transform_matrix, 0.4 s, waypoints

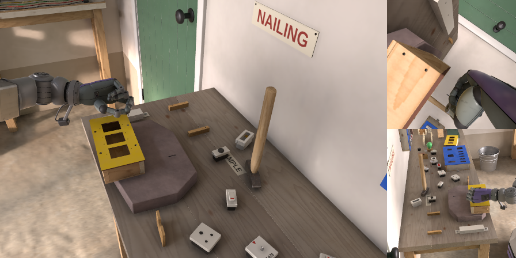R 667 249 132, 45 -88 -13, 89 46 -4, 0, tips 18 43 103, 20 52 103, 5 42 113, -8 29 64, -18 29 64. Base. Camera 502 -407 601, 37 69 -62, 89 -45 3
matrix: -0.100 0.889 0.447 0.667 0.100 0.456 -0.884 0.249 -0.990 -0.044 -0.134 0.132; gripper: 0.000; thumb: 0.018 0.043 0.103; index: 0.020 0.052 0.103; middle: 0.005 0.042 0.113; ring: -0.008 0.029 0.064; little: -0.018 0.029 0.064
base: 0.000 0.000 0.000

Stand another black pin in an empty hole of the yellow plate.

matrix: -0.100 0.890 0.445 0.662 0.100 0.454 -0.885 0.248 -0.990 -0.044 -0.134 0.132; thumb: 0.021 0.058 0.092; index: 0.024 0.038 0.090; middle: 0.005 0.042 0.114; ring: -0.009 0.029 0.063; little: -0.017 0.029 0.064
